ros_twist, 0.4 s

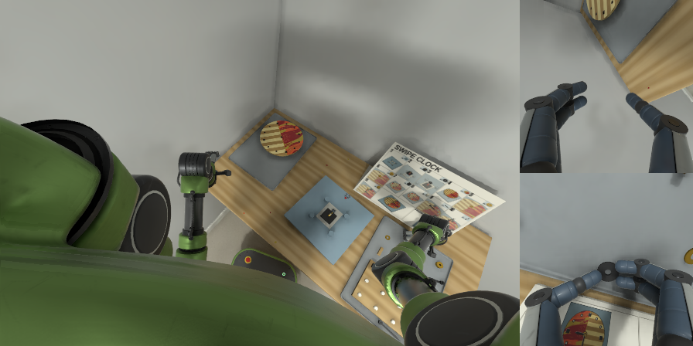R 461 -592 856, 0 -1 -100, -10 100 -1, 17, tips 0 -15 129, 12 19 131, -12 19 131. L 404 329 1113, 70 24 -67, -64 -21 -74, 55, tips 0 37 145, 12 -35 147, -12 -35 147. Base. Camera 92 20 1809, 43 16 -89, 34 -94 0

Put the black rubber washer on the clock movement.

right_twist: {linear: {x: 0.000, y: -0.001, z: 0.036}, angular: {x: 0.00, y: 0.00, z: 0.00}}
right_gripper: {position: 0.002}
right_thumb: {thumb_x: 0.000, thumb_y: 0.000, thumb_z: 0.000}
right_index: {index_x: 0.000, index_y: 0.000, index_z: 0.000}
right_middle: {middle_x: 0.000, middle_y: 0.000, middle_z: 0.000}
left_twist: {linear: {x: 0.000, y: 0.000, z: 0.000}, angular: {x: 0.00, y: 0.00, z: 0.00}}
left_gripper: {position: 0.056}
left_thumb: {thumb_x: 0.000, thumb_y: 0.000, thumb_z: 0.000}
left_index: {index_x: 0.000, index_y: 0.000, index_z: 0.000}
left_middle: {middle_x: 0.000, middle_y: 0.000, middle_z: 0.000}
cmd_vel: {linear: {x: 0.000, y: 0.000}, angular: {z: 0.000}}
